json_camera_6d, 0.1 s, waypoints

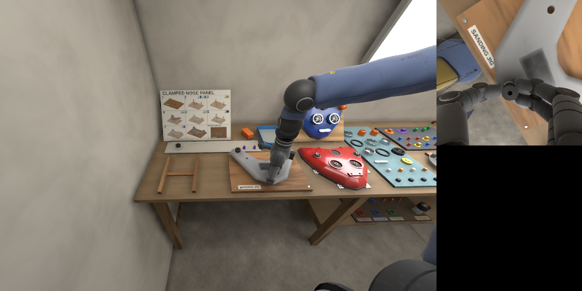R 234 129 671, 1 77 64, 49 -56 67, 22, tips 0 -25 158, 15 19 160, -15 21 160. Base. Camera 599, 0 -77 -64
{"arm": {"position": [0.234, 0.129, 0.671], "rotation": [-0.873, -0.306, 0.379, 0.487, -0.558, 0.672], "gripper": 0.022, "thumb": [0.000, -0.025, 0.158], "index": [0.015, 0.019, 0.160], "middle": [-0.015, 0.021, 0.160]}, "base": [0.000, 0.000, 0.000]}

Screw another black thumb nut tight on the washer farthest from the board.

{"arm": {"position": [0.235, 0.130, 0.670], "rotation": [-0.693, -0.455, 0.559, 0.721, -0.442, 0.533], "gripper": 0.005, "thumb": [0.000, -0.017, 0.155], "index": [0.015, 0.015, 0.157], "middle": [-0.015, 0.013, 0.157]}, "base": [0.000, 0.000, 0.000]}
